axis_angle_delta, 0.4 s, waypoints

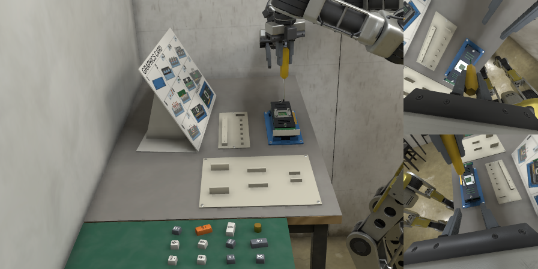R 478 41 154, -37 60 -71, 85 53 0, 44. L 407 135 205, 1 1 -100, -60 -80 -1, 22. Base. Camera -238 1463 722, 53 -71 -46, -82 -57 -7

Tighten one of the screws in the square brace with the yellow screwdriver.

right position: 0.0 0.0 0.0
left position: -1.1 1.2 -0.1; rotation: 0.00 0.00 1.00 47.6; gripper: 0.0
base: 0.0 0.0 0.0
